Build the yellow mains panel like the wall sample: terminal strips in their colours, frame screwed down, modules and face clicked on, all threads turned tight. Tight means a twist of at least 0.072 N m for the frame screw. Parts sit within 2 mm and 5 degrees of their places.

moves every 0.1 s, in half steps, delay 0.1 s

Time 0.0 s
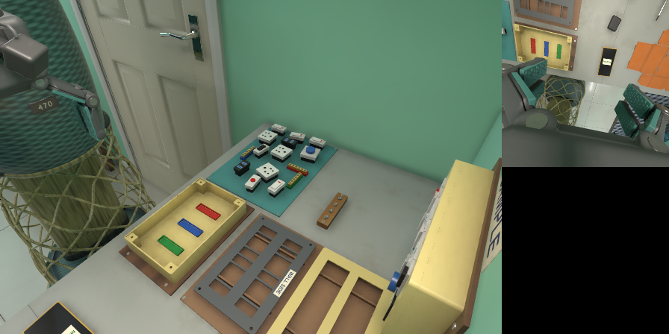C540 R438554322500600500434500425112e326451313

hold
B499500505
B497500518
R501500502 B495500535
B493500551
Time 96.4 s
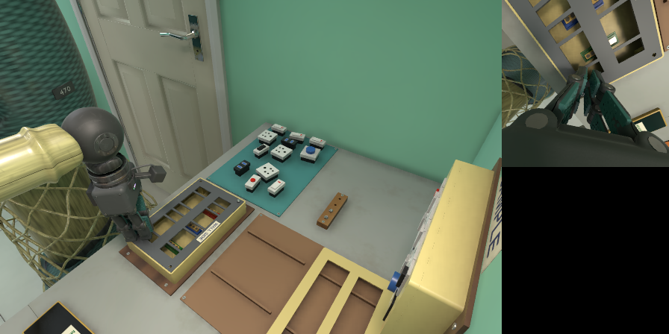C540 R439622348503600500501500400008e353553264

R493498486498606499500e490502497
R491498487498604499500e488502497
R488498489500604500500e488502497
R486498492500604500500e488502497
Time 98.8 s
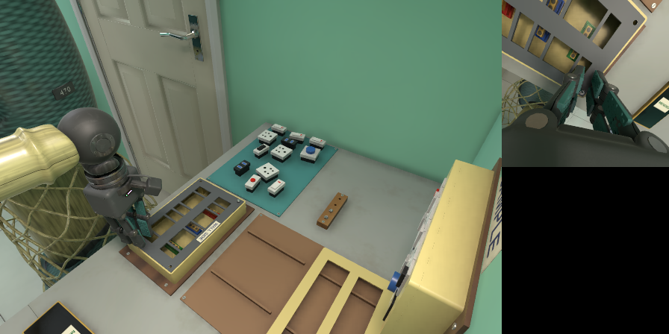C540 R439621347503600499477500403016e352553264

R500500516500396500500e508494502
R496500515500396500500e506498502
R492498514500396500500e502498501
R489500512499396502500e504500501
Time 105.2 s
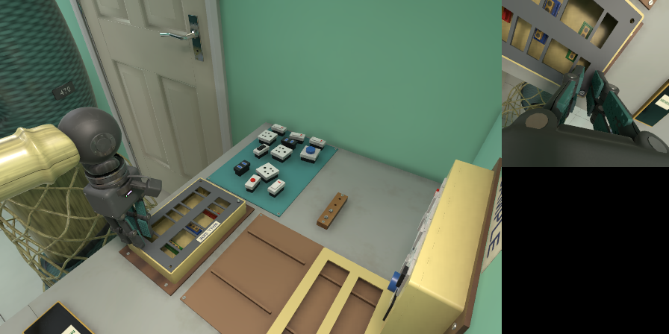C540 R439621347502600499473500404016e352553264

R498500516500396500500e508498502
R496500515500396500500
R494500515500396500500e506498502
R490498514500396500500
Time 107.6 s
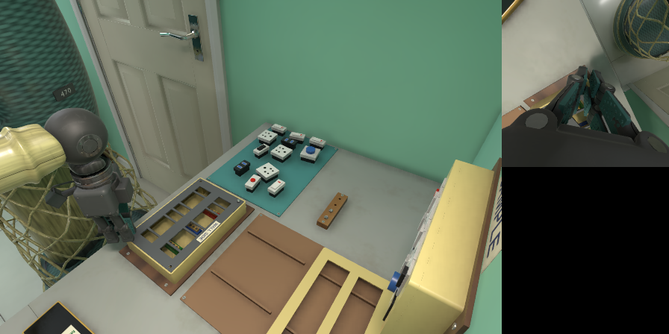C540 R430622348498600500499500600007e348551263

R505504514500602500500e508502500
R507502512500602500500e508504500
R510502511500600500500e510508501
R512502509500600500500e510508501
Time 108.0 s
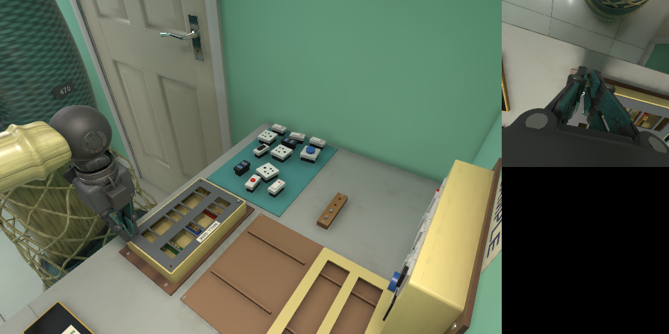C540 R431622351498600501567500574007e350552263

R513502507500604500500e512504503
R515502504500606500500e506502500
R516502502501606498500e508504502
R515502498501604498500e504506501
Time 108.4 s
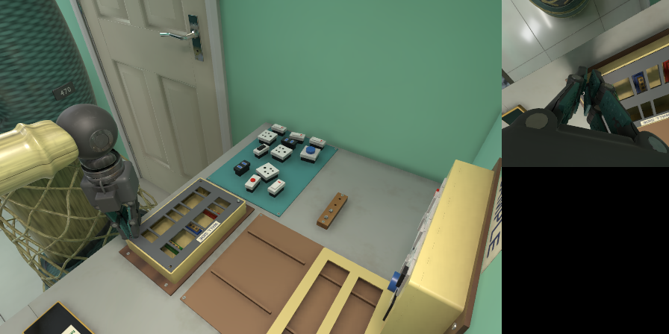C540 R434622353500600502600500507007e353552264

R516502496500606500500e504502501
R514502493500606500500e504504501
R513502491501606498500e498504499
R509502488499606498500e496502499
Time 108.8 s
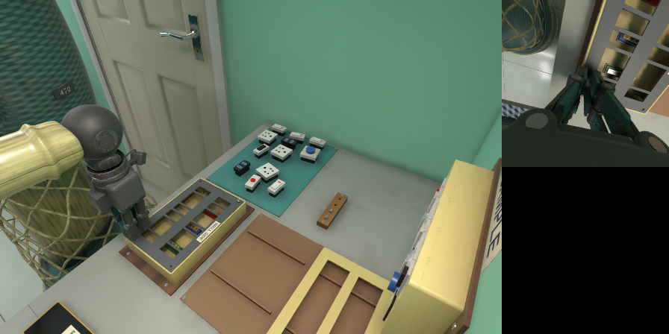C540 R437622352501600502582500443007e354553264

R508502486498606499500e493502496
R504502485500604500500e492504498
R502502484501604498500e490504497
R500502485499606498500e490502497
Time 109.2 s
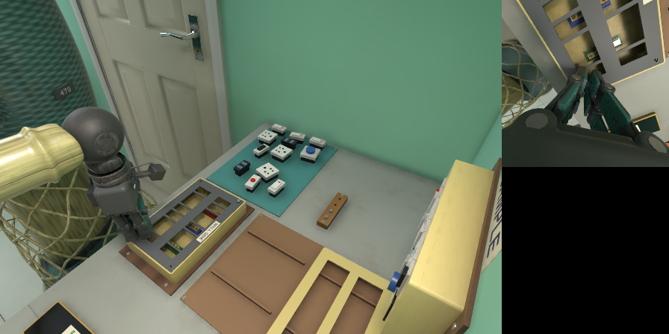C540 R439622349502600501509500400007e353554264

R496502484498606499500e488502497
R493502486498604499500e488504499
R491502487498604499500e486504496
R488502489498606499500e490506499
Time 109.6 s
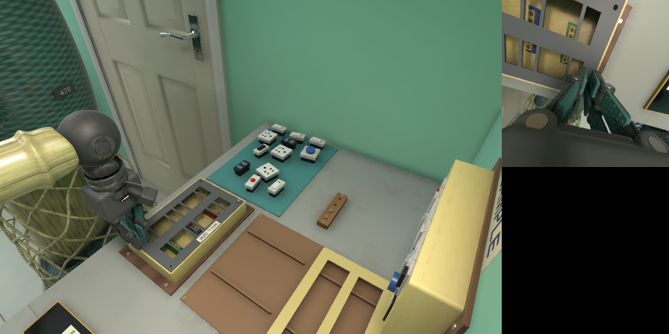C540 R438622346502600499436500423007e351554263

R486502492498604499500e490502499
R485502494498606499500e490504499
R486502498498598499500e492500498
R488502499498578501500e496502499
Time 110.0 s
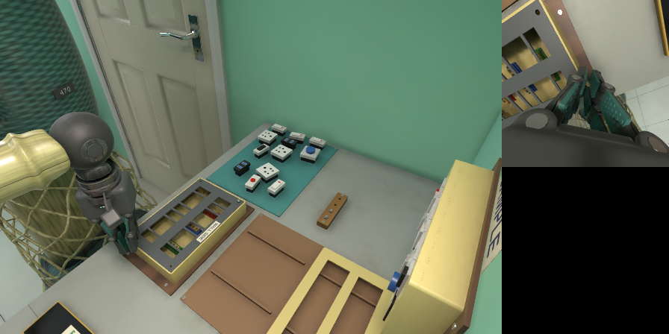C540 R435622344501600498401501490007e348555263

R492502500498554501500e500502500
R496502501498526501500
hold
hold
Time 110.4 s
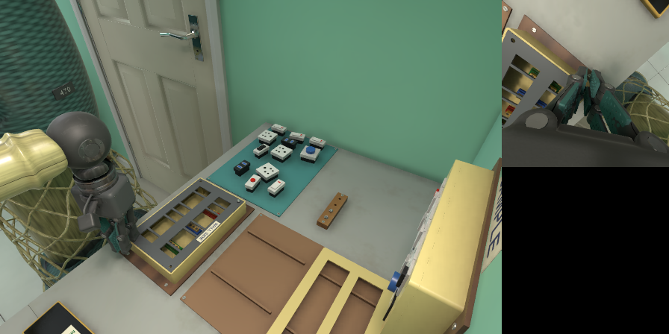C540 R434622344500600498402500522007e347555263

R504502499500476500510
R508500500500448500508
R512498501498422501500e510502503
R515498504498404501500e516500502
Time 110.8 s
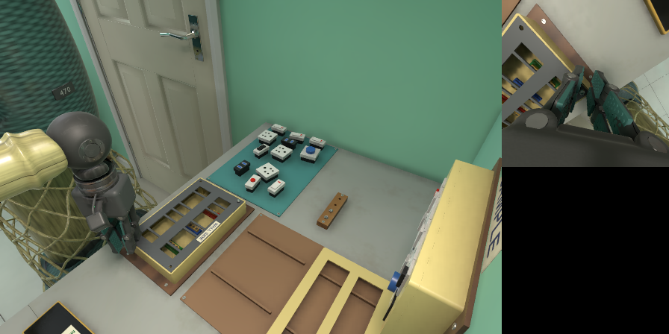C540 R435622344500600498400500497015e347554263

R515496506500398500500e512498503
R512496509500396500500e510494501
R510500511500396500500e512496503
R509500513500396500500e512498503
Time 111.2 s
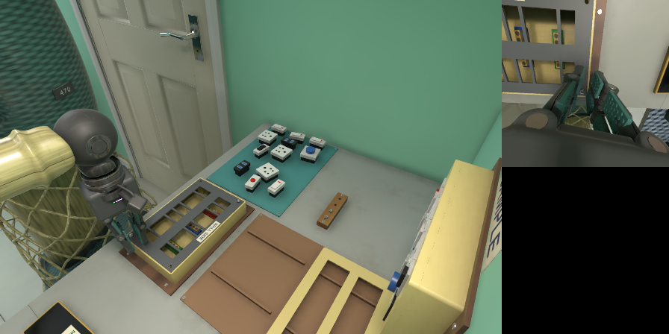C540 R437621345502600498423500436016e350554263

R507500514500396500500e514500504
R504500516500396500500e512500503
R502500517500396500500e510498501
R498498516500396500500e508496500
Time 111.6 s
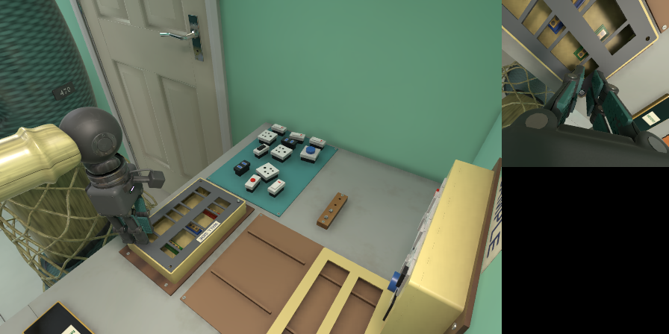C540 R439621348503600500500500400016e352554264

R494498515500394500500e506498502
R492500514500396500500e504498499
R491500512500396500500e502498501
R489500510500398500500
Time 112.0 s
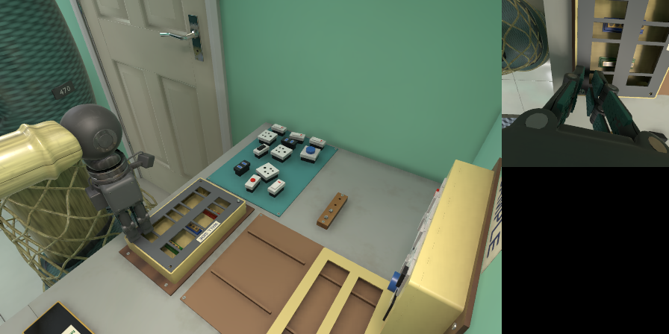C540 R438621351502600502564500423016e354553264

R486500507500396500500e498496501
R484498504500396500500e492502498
R483500502499396502500
R485500500499396502500e491496496
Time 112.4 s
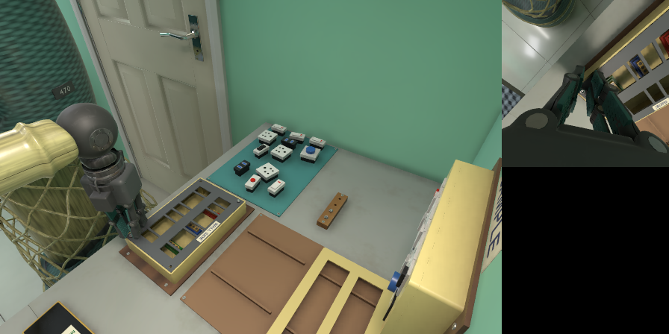C540 R435621353500600502600500499016e353553264

R486500496500398500500e492500500
R487500493500398500500e488500499
R490500491500400500500e486498496
R490502491499402502500e490498497
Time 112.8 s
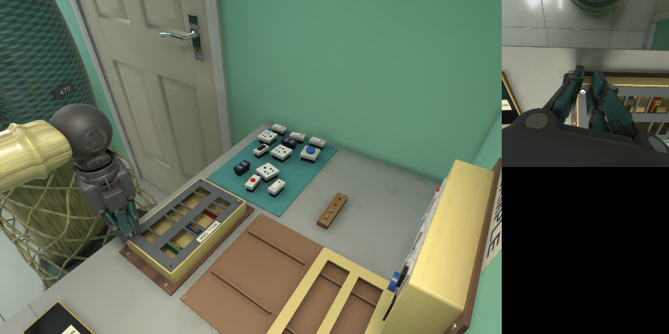C540 R432622351499600502573500569016e351552263

R493500488499402502500e490494497
R495502486500400500500e490496499
R497504487500400500500e492502500
R499504487499406502500e494500498
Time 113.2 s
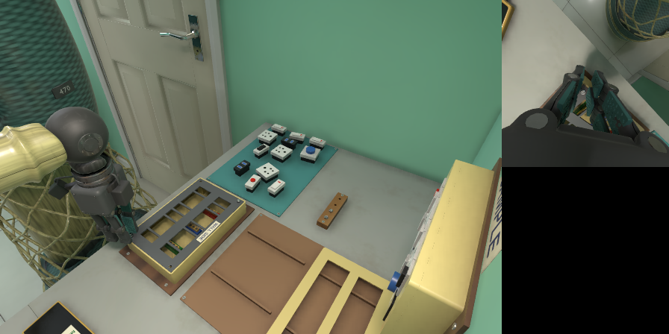C540 R430622349498600500507500600015e348551263

R503506490499422502500e498502499
R501506496499458502485e502504501
R498506501499510502500
R496506507499554502500
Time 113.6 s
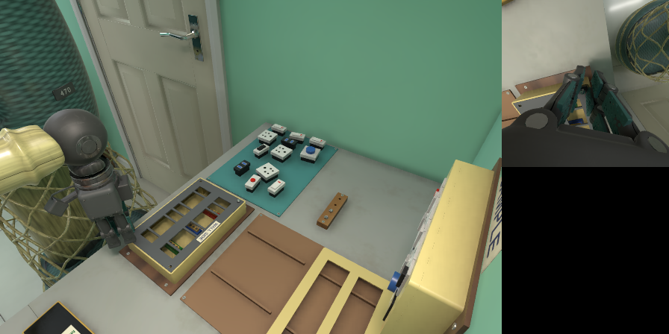C540 R431622347498600499465500594010e347552263

R499504512499582502500e508502500
R500504515499596502500e510506501
R502504515500602500500e512508503
R505504514500602500500e512506503
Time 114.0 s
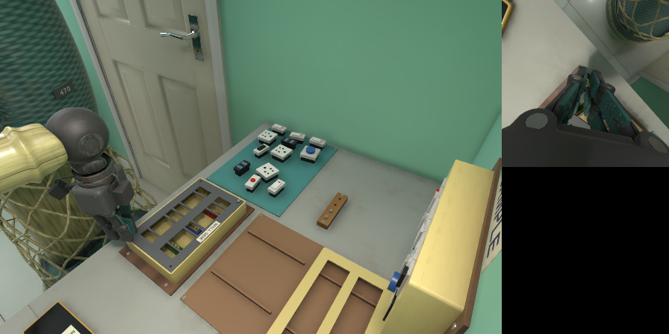C540 R430622350498600501524500597007e348552263

R507504512500602500500e514506504
R510504511500604500500e514504504
R512504509500602500500e514504504
R515504506500604500500e510502501
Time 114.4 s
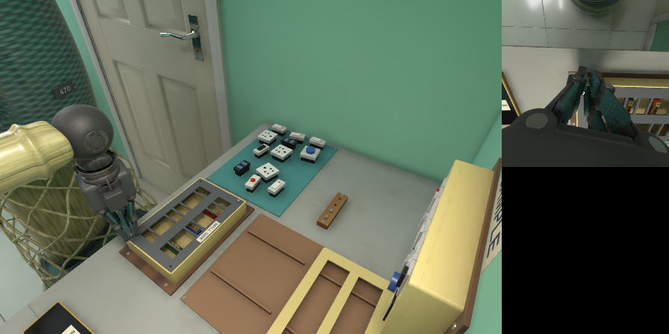C540 R432622352499600502578500562007e351552263

R515504504500606500500e508504500
R516504502500608500500e508506500
R515504498500606500500e508506502
R514504495501606498500e500500500
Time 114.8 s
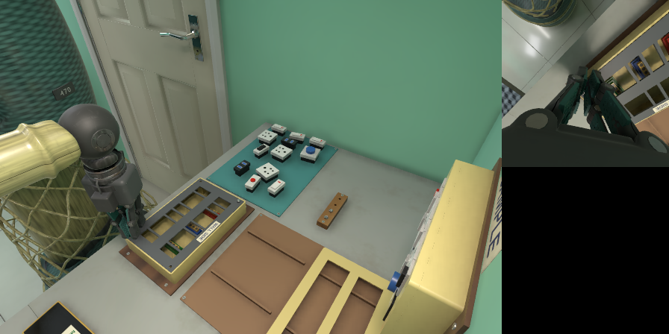C540 R435622353500600502600500490007e353553264

R512504493501606498500e500504500
R511504490501606498500e498506499
R509504488500608500500e496506499
R508504486500608500500e495504497
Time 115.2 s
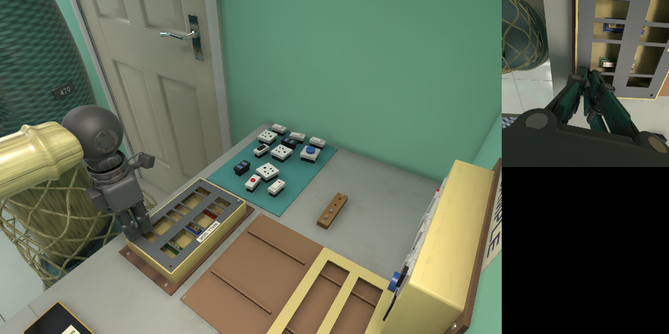C540 R438622351502600501556500417007e354553264

R504504485501606498500e490502497
R502504484499606498500e492502498
R498504485499608498500e488504497
R496504484499606498500e486506496
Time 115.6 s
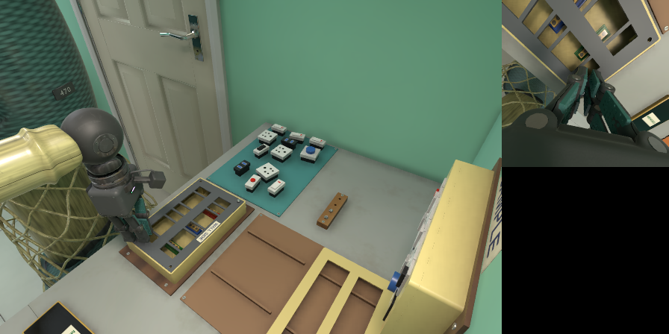C540 R439622348502600500482500402007e353554264

R493504486498606499500e488508499
R491504487498606499500e488504497
R488504491498608499500e488502497
R485504494500608500500e490504499
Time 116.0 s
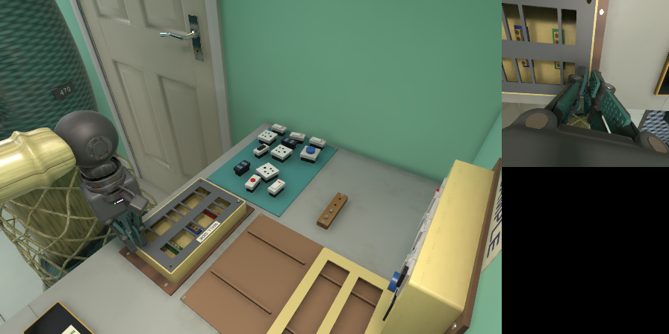C540 R437622345502600498418500442008e350554263

R485504496500606500500e490508499
R486504498499592502500e492506498
R490504499499572502500e496504499
R494504500498546501500
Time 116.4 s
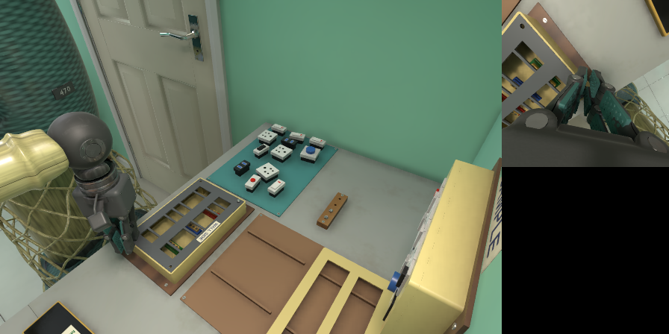C540 R434622344500600498400500509007e347555263

hold
hold
R500504500500502500510
R500504500500502500508
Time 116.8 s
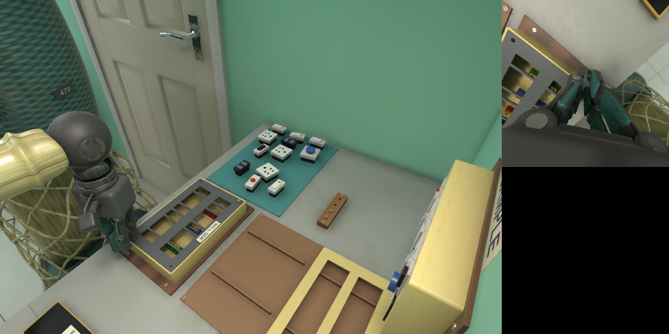C540 R434622344499600497402500522007e347555263

hold
hold
hold
R502502499498484499500
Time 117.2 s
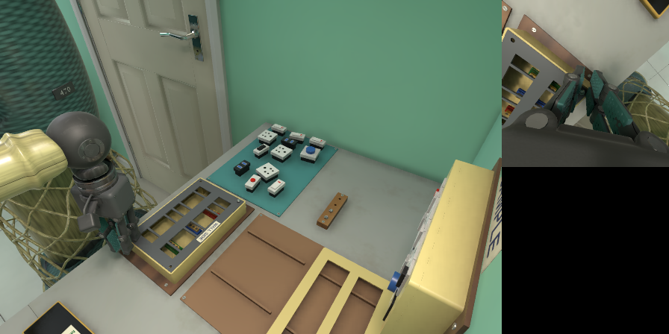C540 R434622344499600498402500522015e347555263

R506498500498462499500
R512498501500434500500e510496503
R515498504499412502500e512502501
R512502503500416500500
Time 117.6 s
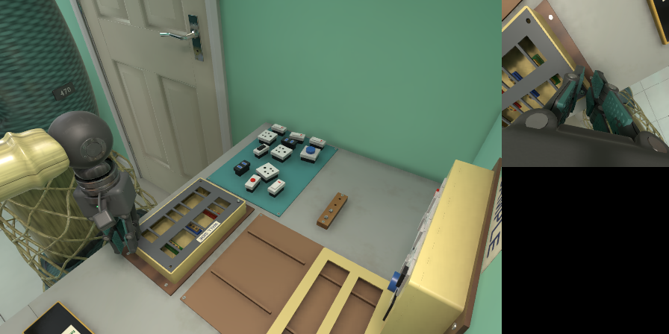C540 R435621344500600498401500485016e348555263

R509506504500436500484
R505506503500462500500
hold
hold
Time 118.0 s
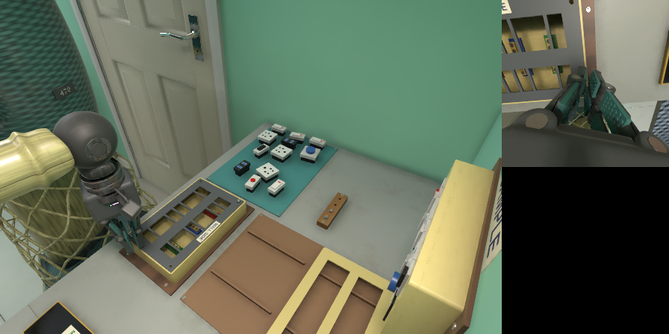C540 R437622345501600498415500448008e349554263

R499504502498502499500
R496504499498518499500
R494504498500542500500
R488504497500570500500
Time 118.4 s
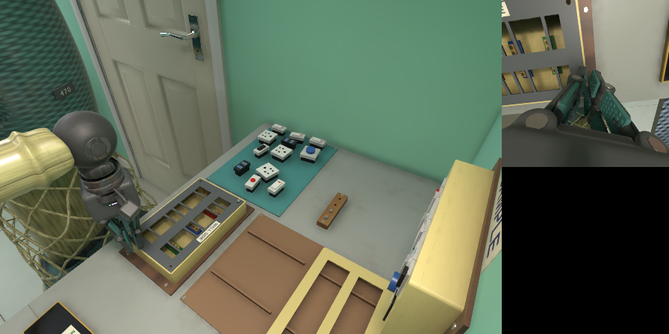C540 R437622344501600498411500454007e349554263

R486504498500592500500
R488504499500586500500
R490504499498568501500
R494504500498542501500
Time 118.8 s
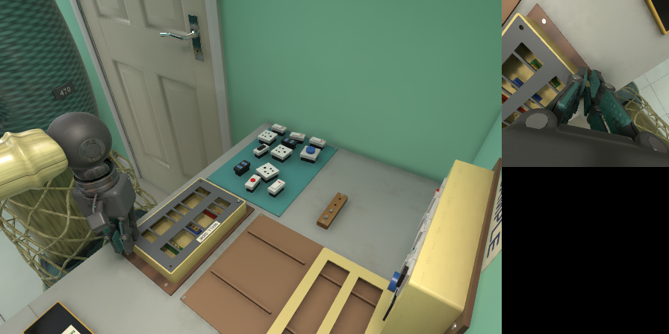C540 R434622344500600498401500510007e347553263

hold
Re496526501
Re496526499
R500504500500502500500
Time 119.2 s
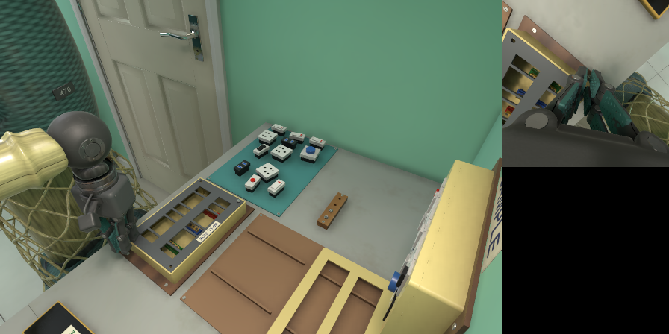C540 R434622344500600497402500522007e347553263

hold
R500504500500502500510
hold
hold
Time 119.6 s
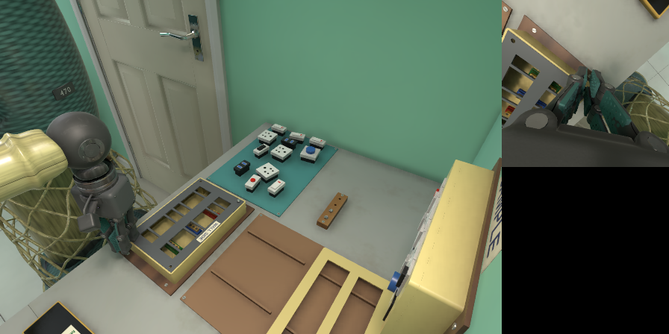C540 R434622344500600498402500522011e347555263

hold
R500504500
R502492501
R504476501498500499500
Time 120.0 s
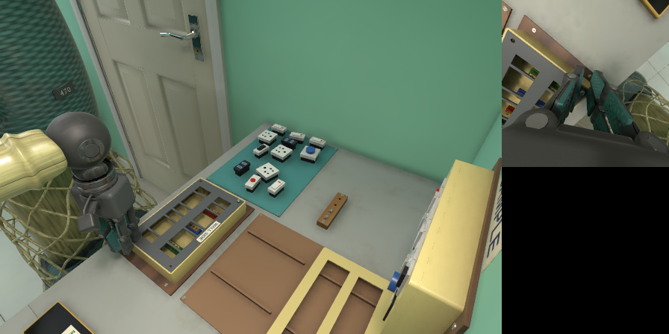C540 R434622344500600498402500522017e347555263

R532470510498480499500
R567478520499452502500e571492512
R595490525499434502500e597498523
R605496527499426502500e601498526
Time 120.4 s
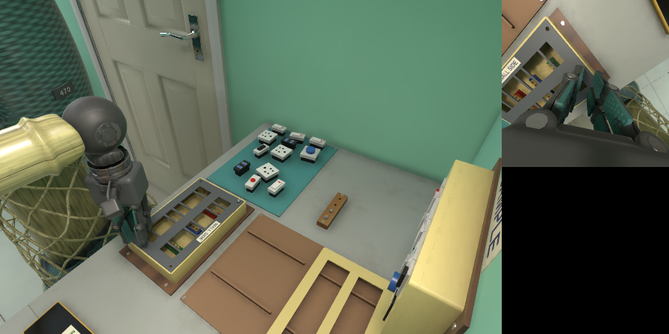C540 R441617346500600497400500505018e355553264

R606498528500424500500e601498532
R608498530502424501500e593498532
R608500528502424501500e593500539
R608500528500424500500e589500540
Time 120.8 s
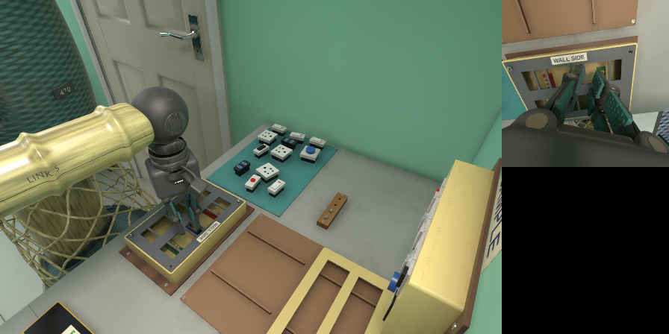C540 R467616352499600498417498445018e376553271

R608500528501424498500e585498545
R608498528501424498500e583500546
R608498528501422498500e582500552
R608498528501422498500e579500554
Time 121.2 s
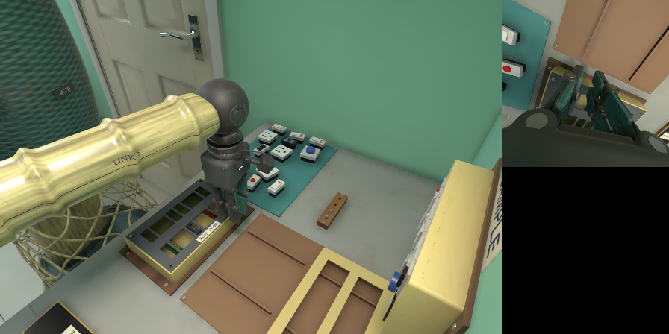C540 R487617357500600499453499412018e396553280

R606502528500424500500e578504557
R608498528500424500500e580500560
R608498528501424498500e572500564
R606500528501424498500e575504571
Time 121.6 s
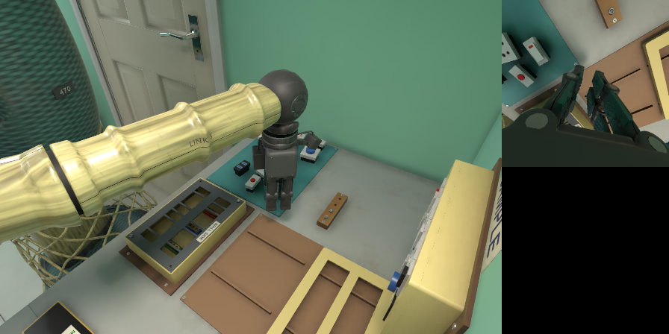C540 R513617364499600500517500401018e413553293

R607498526501424498500e572504574
R606500528501424498500e570502580
R595514525499434498500e559506575
R576528520499446498500e549514566
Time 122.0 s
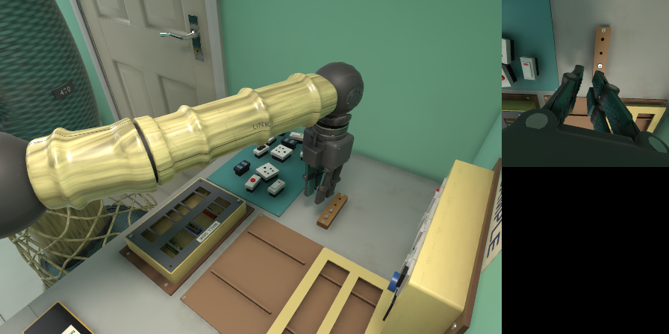C540 R534616369499600500562501422018e429554310

R545538510499468498500e527524540
R518538503499488498500
R502528499
R499512498501500498500
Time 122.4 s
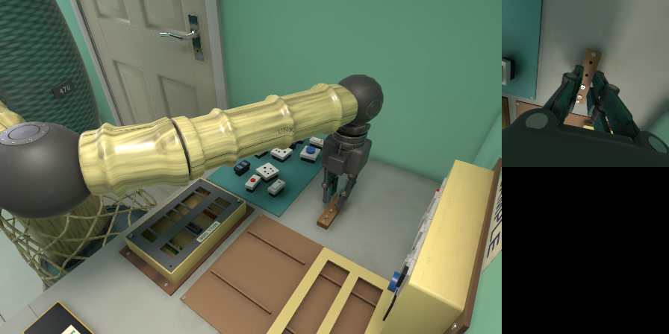C540 R544624372499600500581500441018e437557320

hold
R500498500
hold
hold
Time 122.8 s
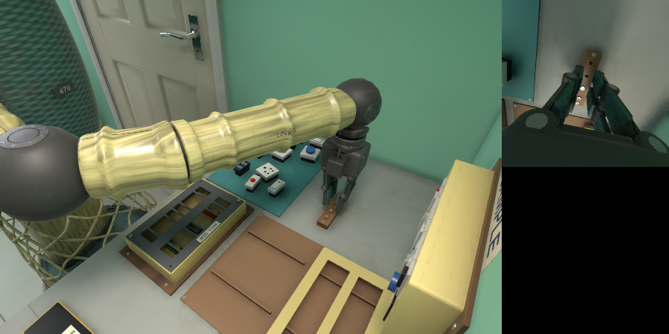C540 R544625372500600500581500441018e436558320

R500508500
R501516498
R500520500
R500518500
